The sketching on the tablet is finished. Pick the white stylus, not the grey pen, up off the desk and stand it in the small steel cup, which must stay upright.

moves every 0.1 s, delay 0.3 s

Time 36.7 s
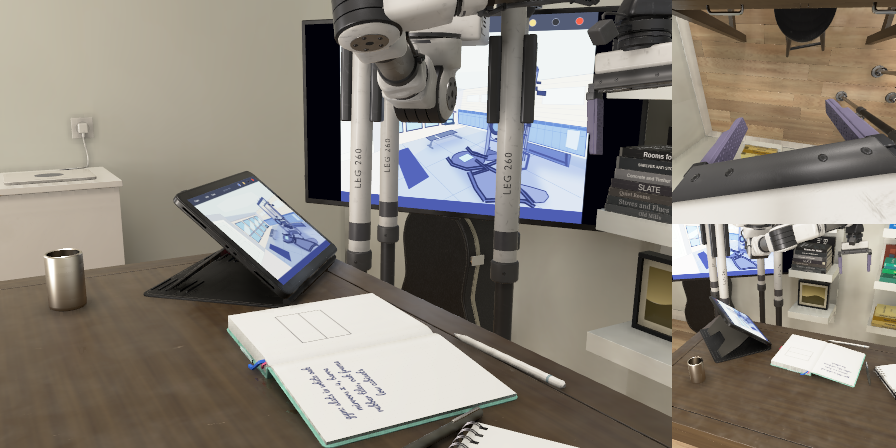C513 R598524462499599484430511571110e509478482

hold
R500501498
R498505493498498499500
R494511483496496498500e488502504
R489518471493493496500e480502508
R483523460490489496500e473504511
R476528453487485496500e467507514
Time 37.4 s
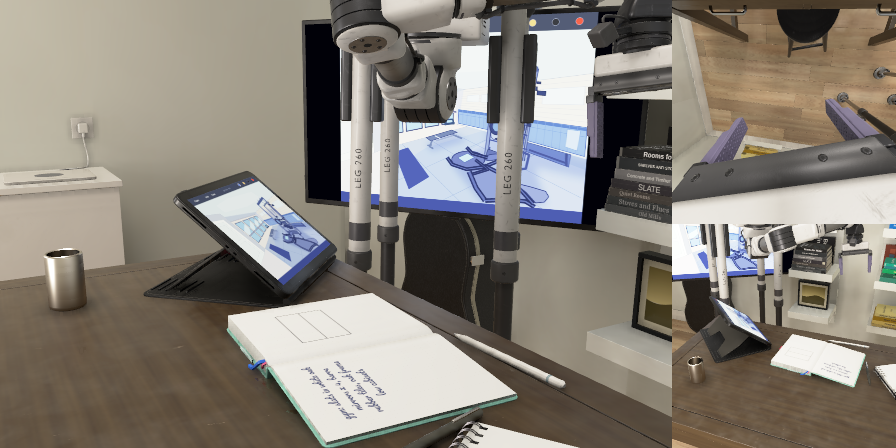C513 R597527459501598482428514568110e507479482

R468531449484482497500e463509518
R460532448481478500500e459509523
R453533452478475502500e457510528
R448532459477473505500e455510533
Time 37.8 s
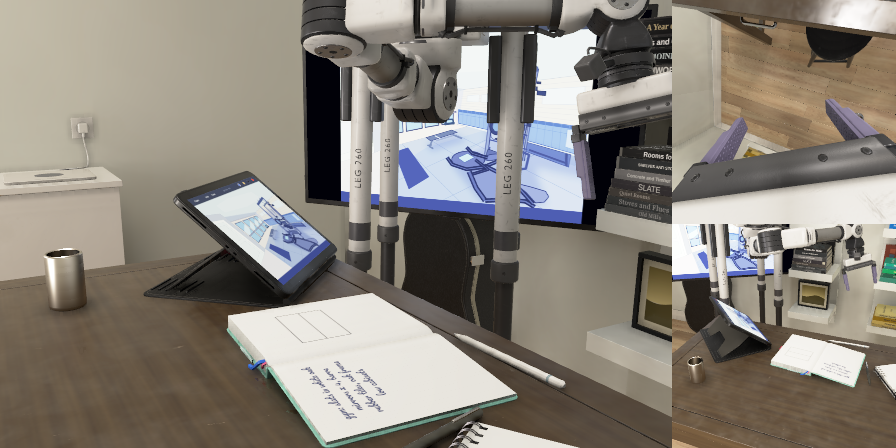C513 R587538440512593466418528549110e494481488

R446531470477471508500e457511536
R448529481478471510500e461510537
R452527493479472511500e465509538
R458524502481474511500e470508537
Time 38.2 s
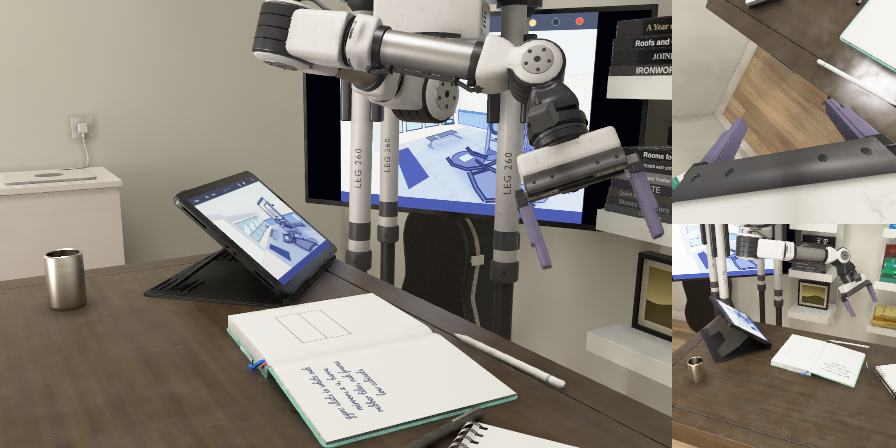C513 R566551423523580445405531504110e477486500

R465521509483476510500e475509534
R473517512486480508500e481507529
R481513512490485506500e486504523
R488510509494490504500
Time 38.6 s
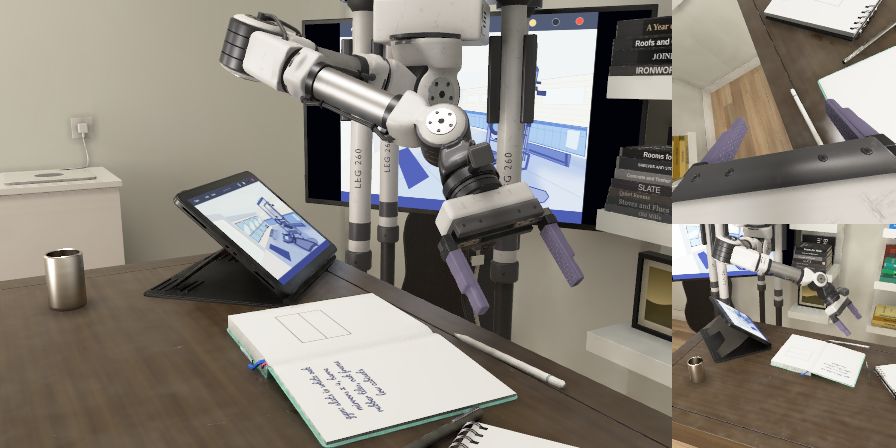C513 R548562422535568435408511462110e464489515

R494505505497495502500
hold
hold
hold
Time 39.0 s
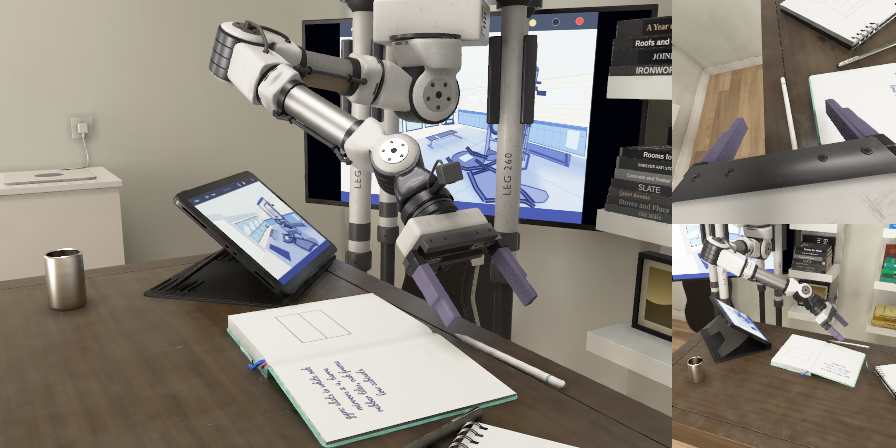C513 R543566426542563435416500446110e460491522

R500501500500500500460
R500503500500500500460
R500505499500500500460
R500506499
R500506499
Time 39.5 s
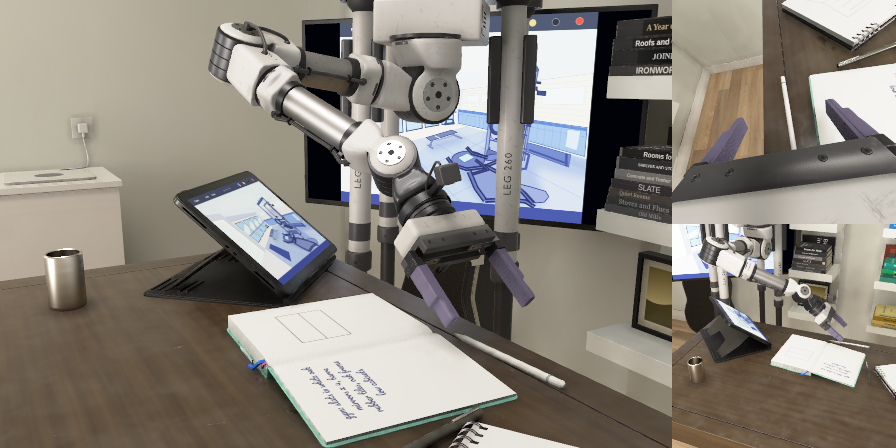C513 R543566426542563435416500446110e460491522

R499505499500500500460
R499505499500500500460
R500505499500500500460
R500506499
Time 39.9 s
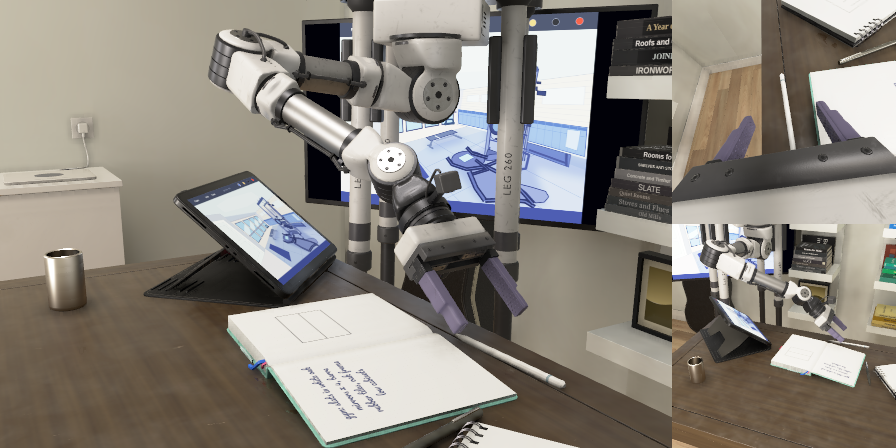C513 R542569425542563435416500446065e459494522

R500506499
R500505500
R500505500
R500505499
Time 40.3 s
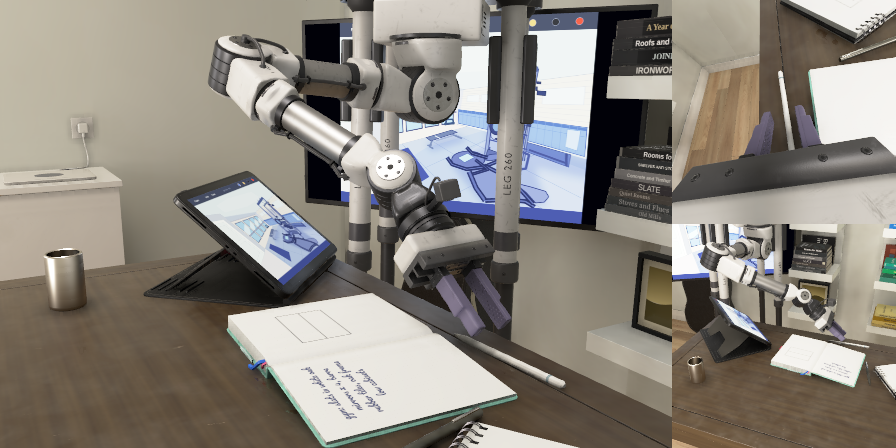C513 R542571425542563435416500446032e459496522

R500505499
R500505499
R499506499
R500506499
